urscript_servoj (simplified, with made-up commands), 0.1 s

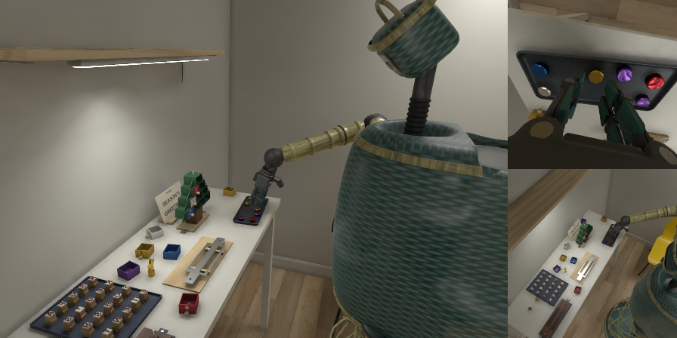R joints 114 83 50 123 -111 -62 48, 610 -470 56, 31 -2 -95, 4 100 0, 34. Torso joints 662. Base. Camera 107 846 722, 35 -87 -34, -92 -38 3
servoj([1.9888, 1.4549, 0.8726, 2.1540, -1.9343, -1.0865, 0.8295])
rq_move(177)
set_torso([0.662])
set_base([0.000, 0.000, 0.0000])

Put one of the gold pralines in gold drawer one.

servoj([1.9844, 1.4514, 0.8682, 2.1530, -1.9418, -1.0813, 0.8359])
set_base([0.000, 0.000, -0.0002])
